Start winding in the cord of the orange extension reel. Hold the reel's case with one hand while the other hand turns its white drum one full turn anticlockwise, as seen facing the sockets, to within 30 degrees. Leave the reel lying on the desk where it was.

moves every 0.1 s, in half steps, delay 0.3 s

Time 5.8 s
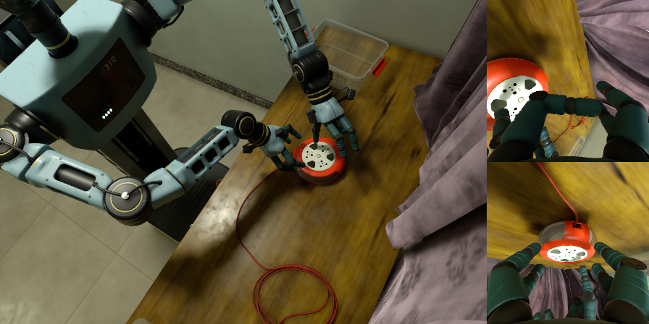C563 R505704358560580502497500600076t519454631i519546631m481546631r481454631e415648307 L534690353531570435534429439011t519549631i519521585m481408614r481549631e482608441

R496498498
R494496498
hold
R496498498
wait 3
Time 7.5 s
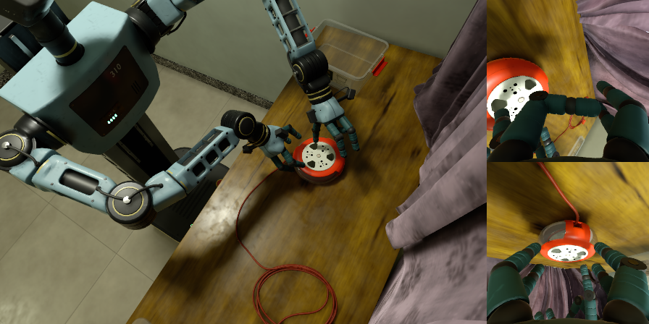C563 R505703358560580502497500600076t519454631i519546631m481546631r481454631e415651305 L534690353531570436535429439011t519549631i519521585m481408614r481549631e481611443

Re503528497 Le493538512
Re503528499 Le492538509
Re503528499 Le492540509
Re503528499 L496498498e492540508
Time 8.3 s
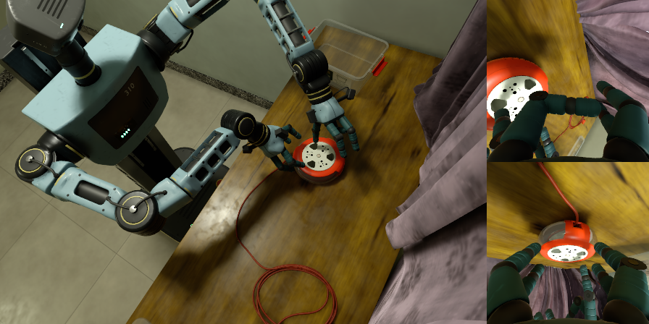C563 R505703358560580502497500600076t519454631i519546631m481546631r481454631e416660304 L534690353531570436535429439011t519549631i519521585m481408614r481549631e477623448

hold
R498500499
hold
hold
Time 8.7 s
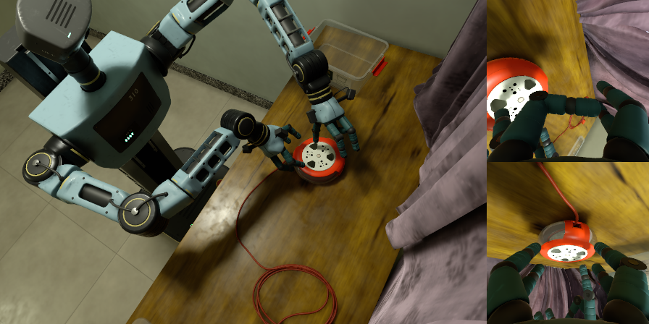C563 R504703358560580502497500600076t519454631i519546631m481546631r481454631e416663303 L534690353531570435535429439011t519549631i519521585m481408614r481549631e476627449

R509518499 L494512498510500502500
R518534499 L492522492518500503500
R520546500 L494528493516500503500
R515546500 L495526496510500502500
R506542501 L496520498
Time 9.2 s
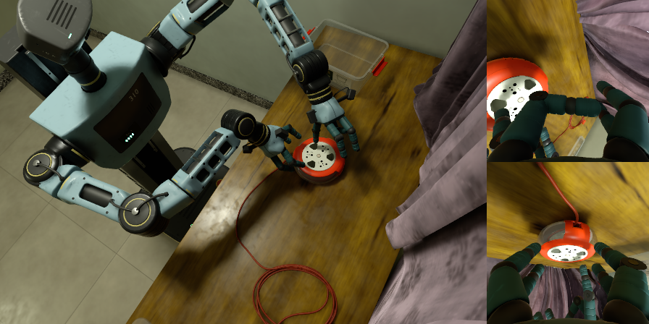C563 R505704358560580502497500600076t519454631i519546631m481546631r481454631e416664304 L534690353531571436535429438011t519549631i519521585m481408614r481549631e476627448

R502534501 L496516500
R498522499
hold
Rt500501500
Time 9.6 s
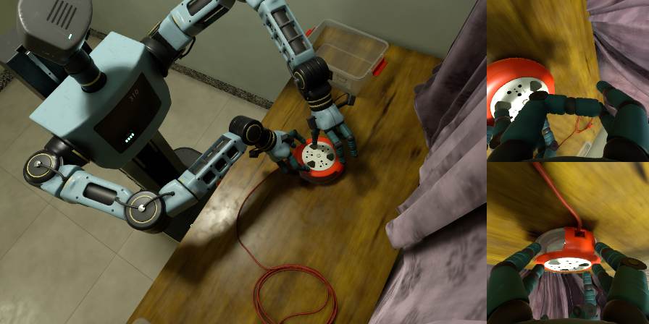C563 R508712358560580502497500600076t519454631i519546631m481546631r481454631e417667307 L533695352529576442536435433011t519549631i519521585m481408614r481549631e477626444

R498514499
hold
R498514499500502504500 L500500500
hold
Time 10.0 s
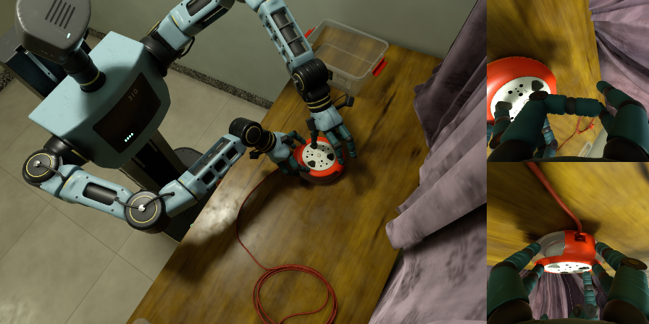C563 R508713358562579502497500600077t519454631i519546631m481546631r481454631e417668306 L533696352530576442536435433011t519549631i519521585m481408614r481549631e477627443

hold
Rm500500501
Rr500499501
hold
Rt500501501i500499500 L501500498
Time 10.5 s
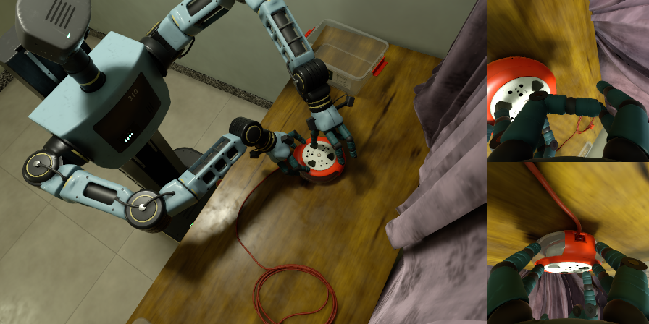C563 R508713358561579502497500600077t519454631i519546631m481546631r481454631e417668307 L533696352529576442536435433011t519549631i519521585m481408614r481549631e477627443

L502500496
Rt500502500
Rt500502500
hold
Rr500498500
hold
L500506500
L501518503
L503526503
L501530503
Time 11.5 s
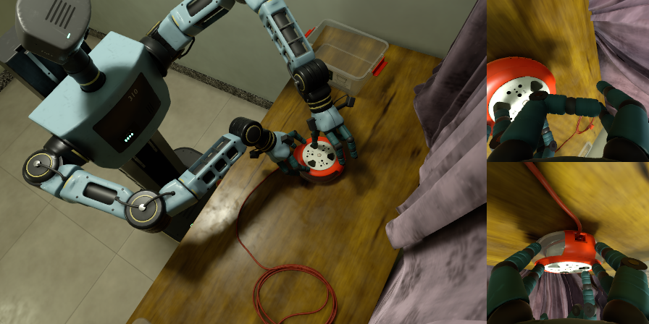C563 R508713358562579502497500600076t519454631i519546631m481546631r481454631e417668307 L533696352529576442536435433011t519549631i519521585m481408614r481549631e478627443

L498524499
L490518498499500502500
L482510492498500506500
Rr500497500 L477504484494500508500
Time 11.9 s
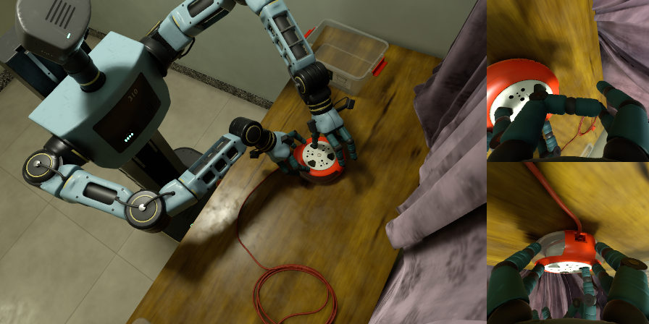C563 R508713358562579502497500600076t519454631i519546631m481546631r481455631e417668307 L534700352529576442536435433011t519549631i519521585m481408615r481549631e478628443

L475500476492500509500
L478498469488500508500
Rt500501499 L484496465487500505500
L490494461486498503500
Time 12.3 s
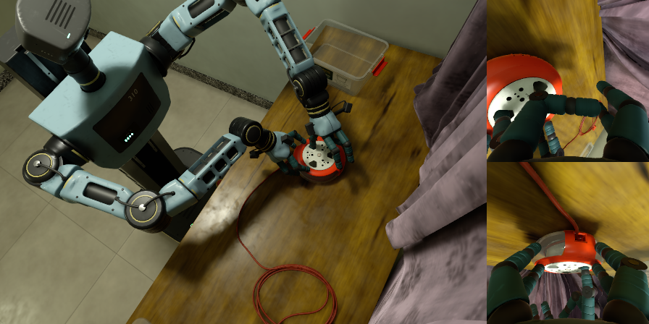C563 R508713358561579502497500600076t519454631i519546631m481546631r481454631e417668307 L532702351528576441538435434011t519549631i519521585m481408615r481549631e479629442

Rm500501500 L500494459487498501500
Rr500499501 L508492460486498496500
Rt500503501m500502500 L517492464488498493500
Rm500503500 L525492472489498491500
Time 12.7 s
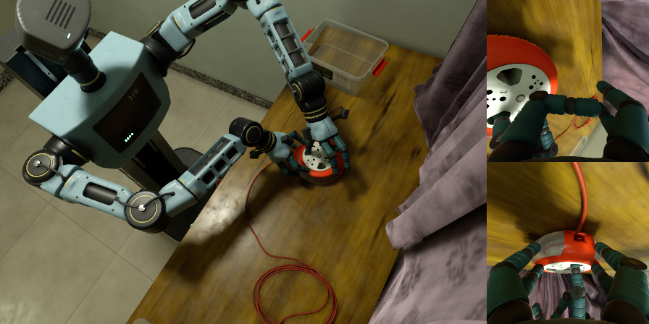C563 R508713358561579502497500600076t519453630i519546631m481545631r481453631e417668307 L529702346525572436540432439011t519549631i519521585m481407614r481549631e479631441

L531492478492498488500
Rr500500501 L537494485495500487500
Rt499502500 L539494495497500486500
Rm500502500r500501500 L542496505500502485500
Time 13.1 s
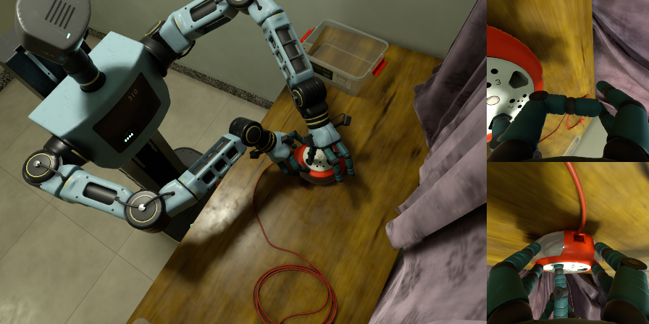C563 R508713358562579502497500600076t519454631i519546631m481545631r481452631e417668307 L531700340527567431539427444011t519549631i519521585m481406613r481549631e481632438

L538496514503502484500
R496514498 L535498519506500485500
Rm500501501 L528500525509500489500
L522500529511500489500
